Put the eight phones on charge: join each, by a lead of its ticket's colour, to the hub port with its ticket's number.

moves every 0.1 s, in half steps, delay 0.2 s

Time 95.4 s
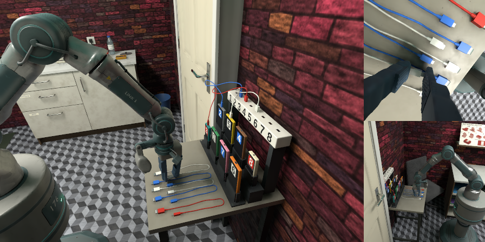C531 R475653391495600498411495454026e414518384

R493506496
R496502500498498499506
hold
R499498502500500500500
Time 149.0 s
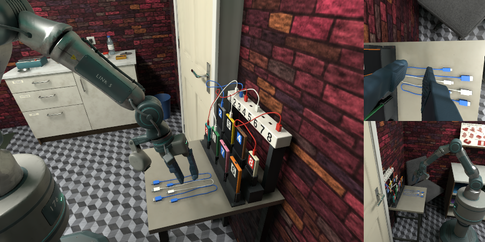C531 R491630371526596492404526502032e402506374

R457578502507480523500
R477566501504492509500
R489538501
R496516501
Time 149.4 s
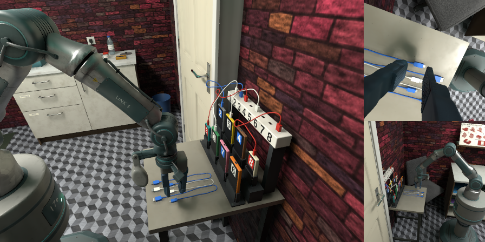C531 R479646372496600499403495475032e413516373

hold
hold
R500506500498500499500
R500514500
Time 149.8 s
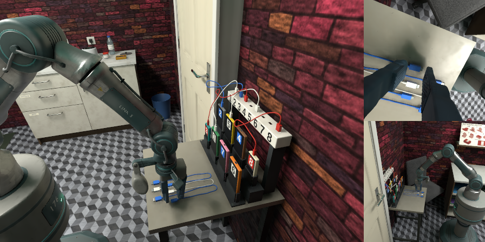C531 R478652372495600499404495474032e415519372

R500518500498498499500
R500514500
R499512502
R498510501
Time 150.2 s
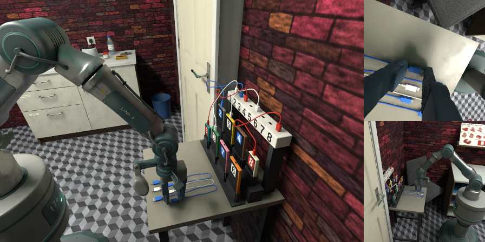C531 R478654372495600499404494474032e416520373

hold
R498502501500500500492
R498502501499500502500
hold
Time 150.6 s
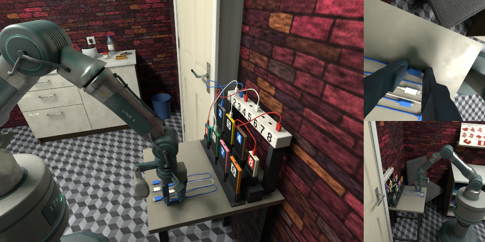C531 R479656372495600498404495473032e417521373

hold
hold
hold
R496500501500502500500
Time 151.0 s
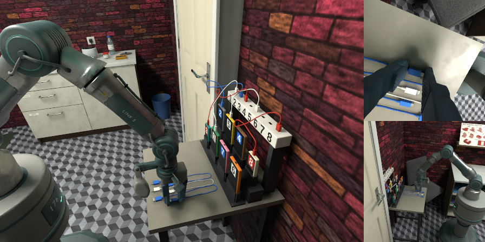C531 R479656372495600498404495473031e417522373

R495480509500512500500
R491462523500522500500
R485462550500530500500
R478486567500530500500
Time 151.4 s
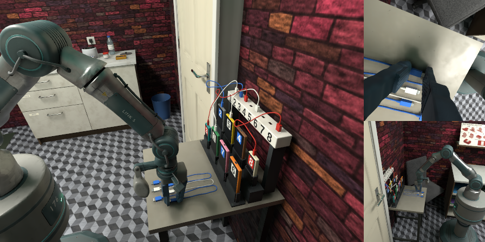C531 R478654373495600499403495478026e415519374

R484510550500522500500
R494520517
R498516498
R498504498500500500506
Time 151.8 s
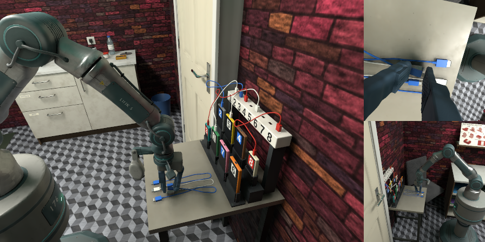C531 R476653383495600499400495495026e414519378

hold
R498496500
hold
R500496500500502500500
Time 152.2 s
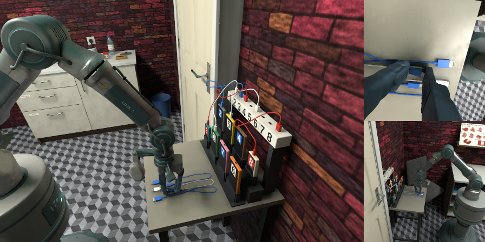C531 R476654382495600499400495496032e415519378

R504482502500514502500
R508470504502532502500
R512474506504560502500
R512488506504586504500
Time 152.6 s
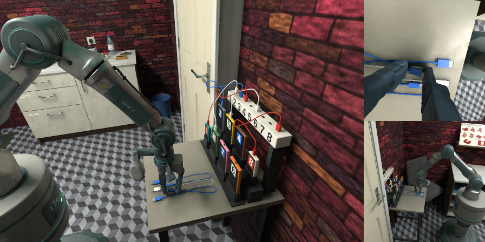C531 R476652382494600500400494502032e414518378

R513498506505600505500
R515498508504602507500
R514496509506600506500
R513498507504598505489
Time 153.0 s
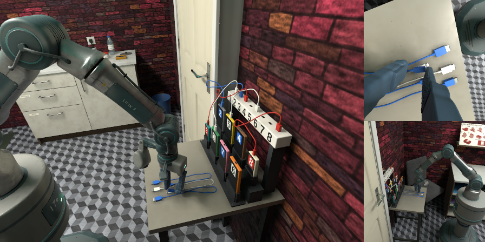C531 R479650383493600506413491549032e415519377

R512498505504586504500
R508498505503570502500
R505496502504540502500
R501496503502516501500
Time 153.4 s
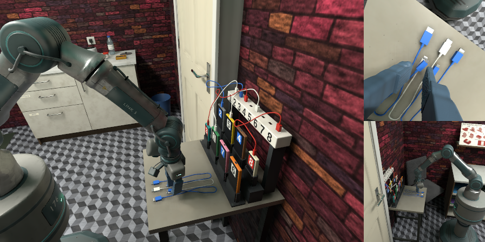C531 R482650385495599513463486592021e416520375

R500498500500502500500
hold
hold
hold
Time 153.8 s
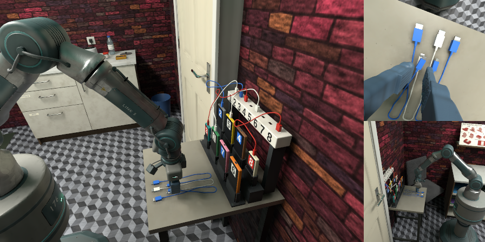C531 R483650385497599515480485597021e416520374

hold
R498506501500506500500
R496516499500512500500
R496524499
R498522500500504498500
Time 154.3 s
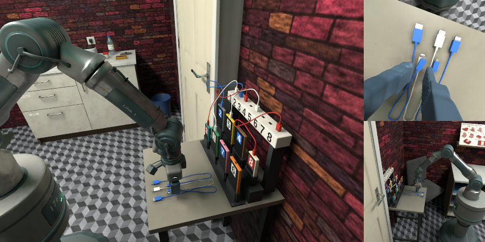C531 R483651385497599515482485597021e416520374

R500518500
R498514500
hold
hold
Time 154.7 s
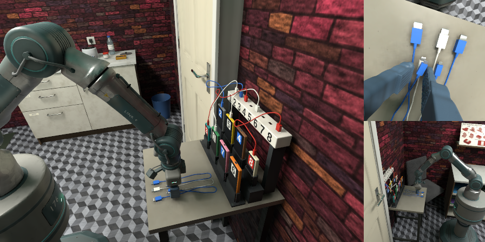C531 R483656385498599515485485598020e418523374

R498502502500500500480
hold
hold
hold
hold
